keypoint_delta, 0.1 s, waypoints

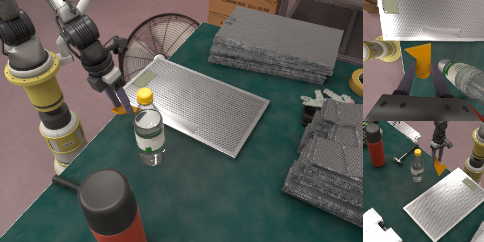R -161 582 566, 21 98 5, 78 -13 -61, 39. Camera 1515, 0 75 66, 100 1 0

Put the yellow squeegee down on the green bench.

R455547429535468573523479586
